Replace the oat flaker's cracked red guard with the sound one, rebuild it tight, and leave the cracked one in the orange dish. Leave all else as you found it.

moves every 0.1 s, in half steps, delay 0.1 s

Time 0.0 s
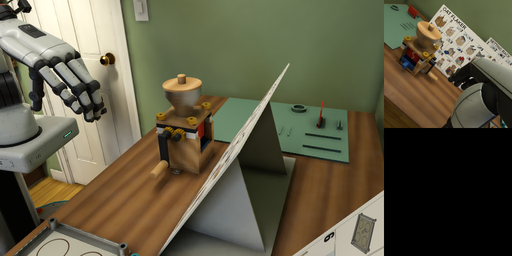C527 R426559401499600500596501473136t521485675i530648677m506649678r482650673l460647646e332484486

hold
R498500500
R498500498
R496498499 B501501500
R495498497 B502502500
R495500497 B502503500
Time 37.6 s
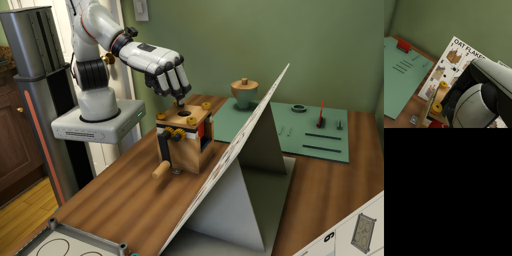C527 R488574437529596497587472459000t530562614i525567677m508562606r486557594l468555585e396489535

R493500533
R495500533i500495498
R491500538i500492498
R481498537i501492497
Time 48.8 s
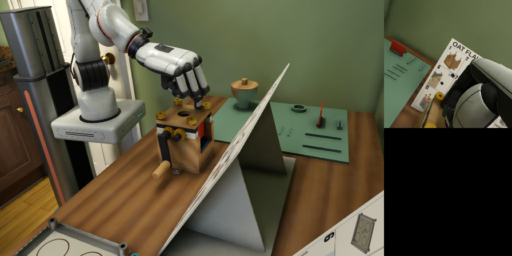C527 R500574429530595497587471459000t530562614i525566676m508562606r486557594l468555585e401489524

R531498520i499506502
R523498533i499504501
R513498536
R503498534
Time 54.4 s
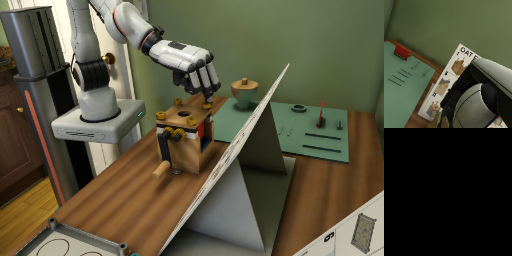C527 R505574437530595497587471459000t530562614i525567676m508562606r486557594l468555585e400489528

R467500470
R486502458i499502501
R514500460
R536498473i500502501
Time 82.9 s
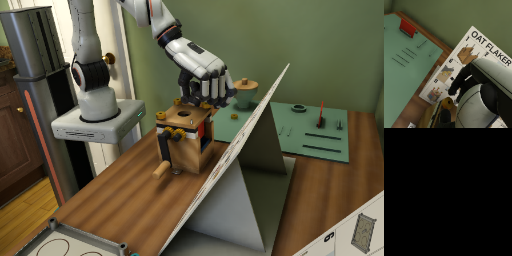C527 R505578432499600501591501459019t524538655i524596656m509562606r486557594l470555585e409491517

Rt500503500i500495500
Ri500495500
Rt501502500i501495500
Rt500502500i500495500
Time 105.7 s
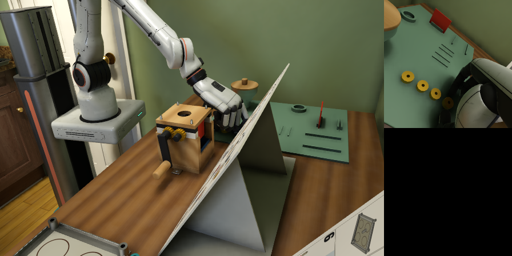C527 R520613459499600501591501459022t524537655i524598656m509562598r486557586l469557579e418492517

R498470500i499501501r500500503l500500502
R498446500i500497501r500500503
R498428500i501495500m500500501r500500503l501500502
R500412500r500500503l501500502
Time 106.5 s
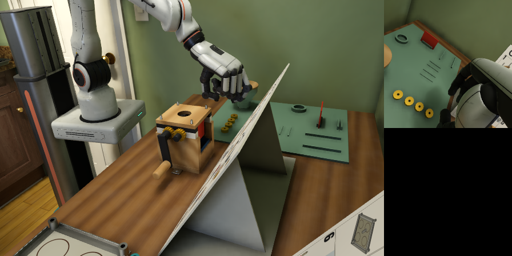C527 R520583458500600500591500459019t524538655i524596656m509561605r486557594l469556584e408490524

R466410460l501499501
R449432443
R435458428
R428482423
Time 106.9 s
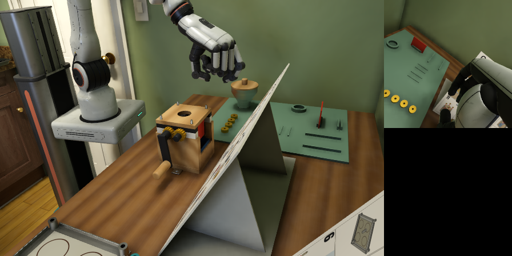C527 R511566449500600500591500459019t524538655i524596656m509561605r486557594l470555585e404489526

R428494421
R433500427
R443500438
R457498452
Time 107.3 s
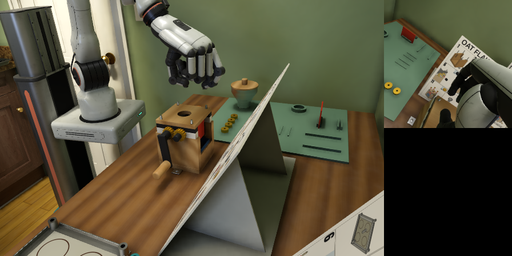C527 R497565433500600501591500459019t524538655i524596656m509561605r486557594l470555585e403489524

R467500466
R479500479
hold
R498498500498500500500
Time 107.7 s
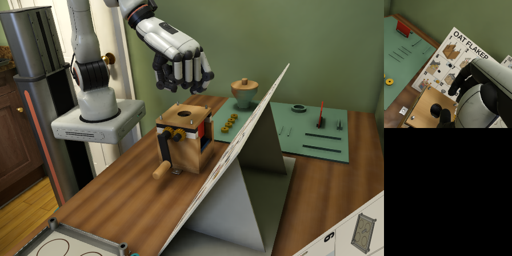C527 R491565426500600501591501459019t524538655i524596656m509561605r486557594l470555585e404490521

R500500502
hold
Rt500499502i500502503m500500501
Rt500491511i499513513m499501513
Rt499472521i502531522m498520549
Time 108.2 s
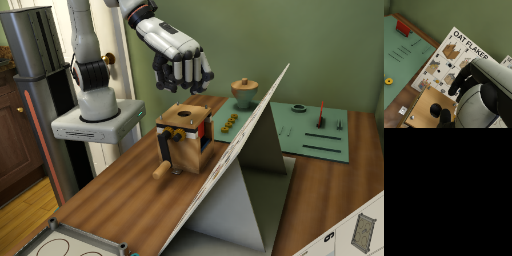C527 R491565426500600500591500459020t524538655i524596657m509561606r486557594l470555585e404490521

Rt501460520i504544517m499552567
Rt498457509i508536506m501582554
Rt498473500i508519499m501559525
Rt498487497i506507498m501536502
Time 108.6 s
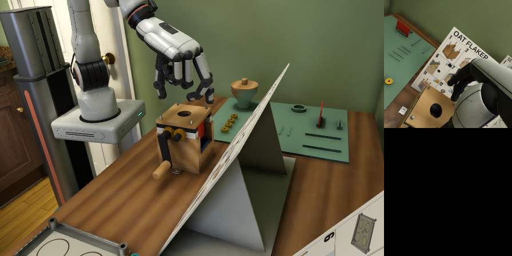C527 R491565426500600500591500459107t524497678i528642679m507610675r486557594l470555585e404490521

Rt499496499m501514499
Rm501510499
hold
hold
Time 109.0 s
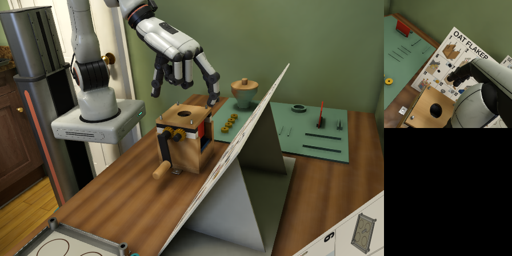C527 R491565426500600500591500459136t521484675i534648677m509648678r486557594l470555585e404490521

hold
R498516502t500509501i500491501m500495500
R498534502
R500542500t500507501m500494500
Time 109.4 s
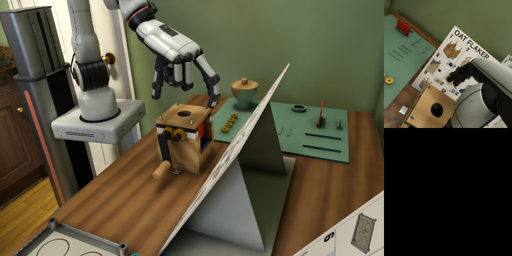C527 R491566426500600500591500459136t521486676i534646677m509648678r486557594l470555585e404490521

R500540500m500495500
R500536502m500496500
R498530502
R498516502
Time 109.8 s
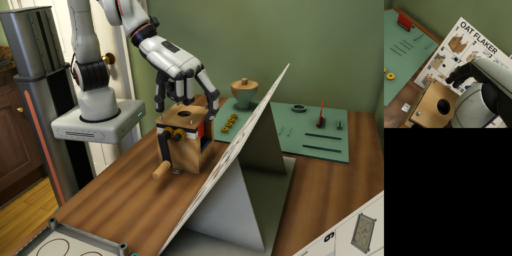C527 R491576426500600501591500459126t522493677i534640678m509641678r486557594l470555585e405490520

R498506500
hold
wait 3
R500496502
hold
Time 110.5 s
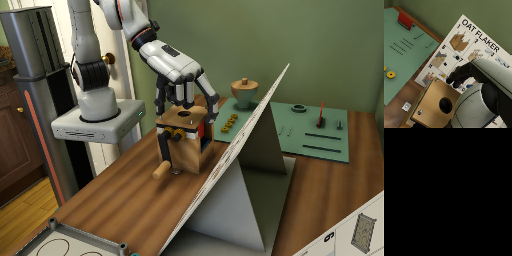C527 R491578426500600500591500459126t522493677i534640678m509640678r486557594l470555585e405490519

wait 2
Rt500505500i500494500m500495500
hold
Ri500494500m500495500
Rt500504500i500494500m500495500
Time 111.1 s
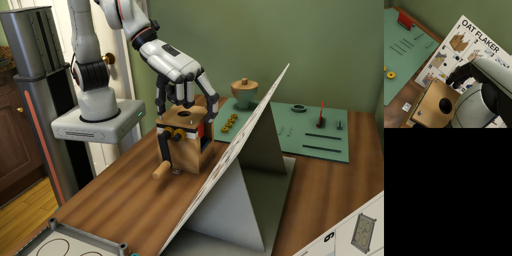C527 R491577426500600500591500459117t522497677i534634678m509637678r486557594l470555585e405490519

Rt500505500i500494500m500495500
Ri500494500m500495500
Rt500499500i500499500m500495500
Rm500495500
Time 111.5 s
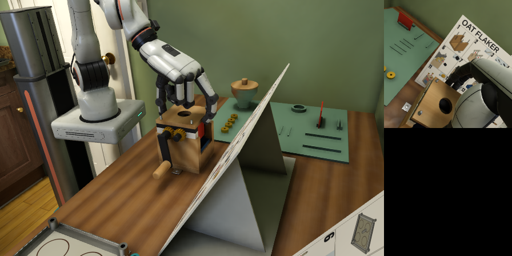C527 R491577426500600500591500459108t522501677i534629678m509631678r486557594l470555585e405490519

Rm500495500
Rt500508501i500495501m500498500r500500499l500500499
Rt500515501i500492501m500495500r500500496l500500497
Rt500521501i499489501m500492500l501501496
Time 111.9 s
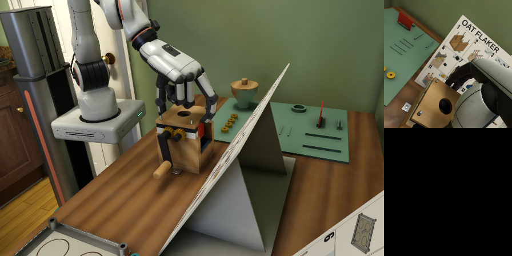C527 R491577426500600500591500459108t522499677i534628678m509628678r486557594l470555585e405490519

Ri499490500m500491499r500500496l501501496
Rr500500496l501501496
Rr500500496
Rr500501496l501501497
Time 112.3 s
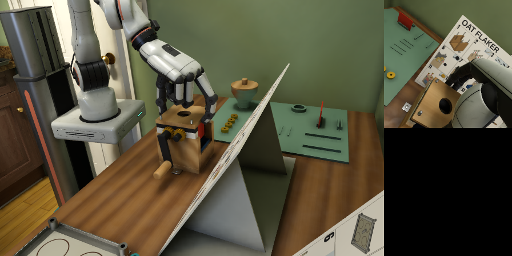C527 R491577426500600500591500459105t521501677i533627678m509628678r486557589l470556580e405490519

Rt501518501r500501496l500501497
hold
Rr499501496l500501497
R498496502
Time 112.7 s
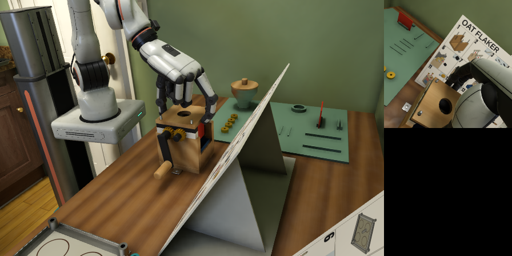C527 R491577426500600500591500459105t521501677i533627678m509627678r487557584l470557576e405490519

R498490502r499501497l500501497
R498482502
R498478500r500502498l500501499
R498478500
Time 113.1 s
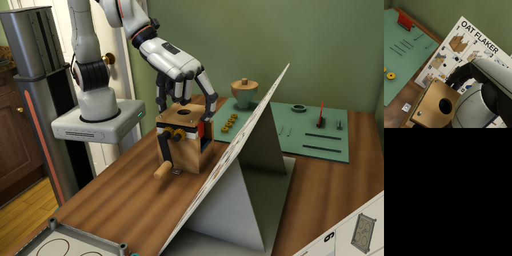C527 R491576426500600501591500459105t521501677i533627678m509628678r486558580l469559573e405490520

R498478500
R500476502m500492500r499502499
R506472501
R517466504
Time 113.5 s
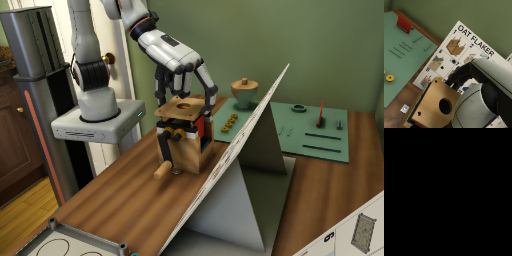C527 R491571426500600500591500459105t521501677i533627678m509627678r486560579l469559572e404490520

R539470506
R564484509
R589496512
R601498512
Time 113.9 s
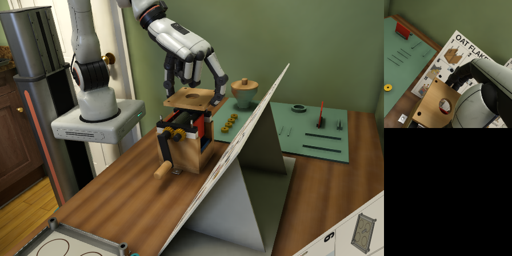C527 R499566427499600501591501459105t521501677i533627678m509627678r485561579l469559572e407490518

R607498513
R609498515
R607498515
R607498515
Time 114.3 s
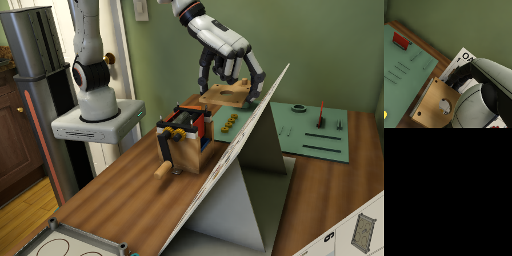C527 R522566429498600501591502459105t521501677i533627678m509627678r485561579l469559572e418494510

R607498513
R607498513
R609498515
R609498515
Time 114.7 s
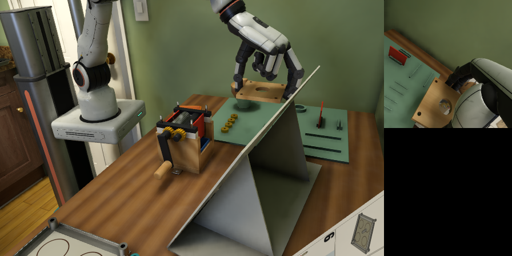C527 R546565432498600501591502459105t522501677i533627678m509627678r485561579l469559572e433501504

R601500512
R592504511
R586512510499500496500
R580526511
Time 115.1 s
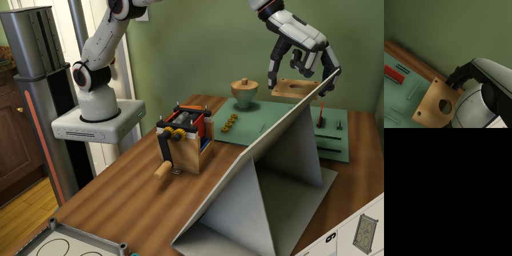C527 R569566435498600501591502459105t522501677i533627678m509627678r485561579l469559572e451515498

R568544508
R549560507
R531566502
R514568500
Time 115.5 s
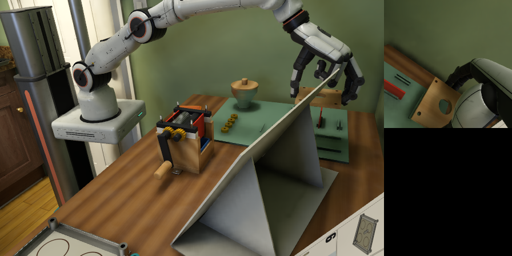C527 R584576436498600501591502458105t522501677i533627678m509627678r485561579l469559572e464532495

R504566499
R498566500
R496566501
R496562501
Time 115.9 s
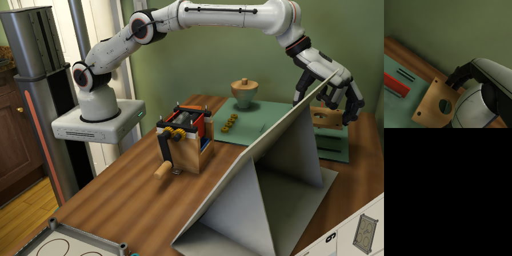C527 R586591436499600500591501459105t522501677i533627678m509627678r485561579l469559572e464531495

R498556500
R498542500
R496528501
R496516501
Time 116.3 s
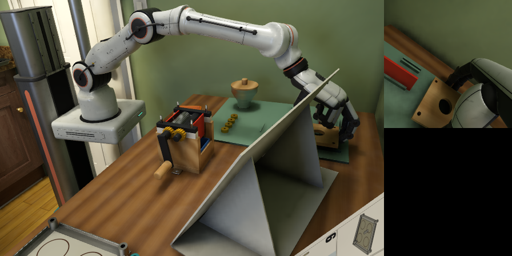C527 R586604436499600500591501459105t522501677i533627678m509627678r485561579l469559572e464531495

R498508500
R498504500
R498500500
hold
Rt499519500i500491500
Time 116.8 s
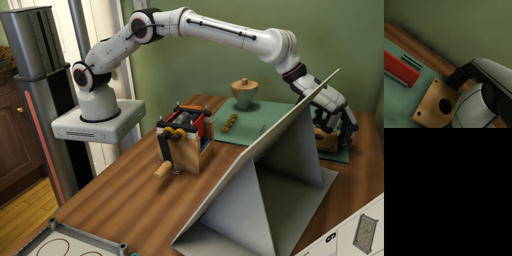C527 R586606436500600500591501459105t522501677i533627678m509627678r485561579l469559572e464531495

Rt499513501i500494501m500495500
Rt500504500i500498500m500498500
Rt500499500i500501500m500501500
Rt501499500i500501500m500501500
Rt500498500i500502500m500502500
Rt500498500i500502500m500502500
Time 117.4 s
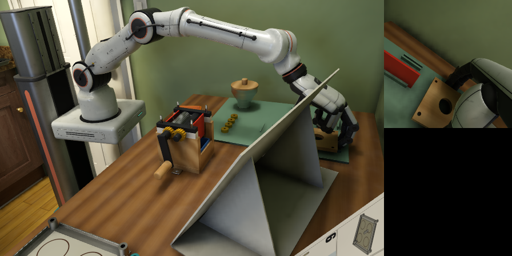C527 R586607436500600500591500459108t522499677i534629678m509629678r485561579l469559572e464531495

Rt500494500i500508500m500509500r500499502l500499502
Rt500491500i500512500m500515500r500498506l501497504
Rt500494500m500516499r500498505l501497508
Rt500498500m500511499r500498509l501499505
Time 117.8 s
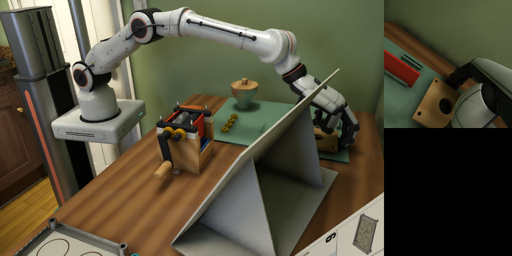C527 R586607436500600500591500459123t522493677i534637678m509637678r485560582l469558574e464531495

R498494500m500501500r500500506l500500503
R498478500m500496500r500501505l501500502
R498462500r500500503l500500502
R498452502m500497500r500500503l501500502
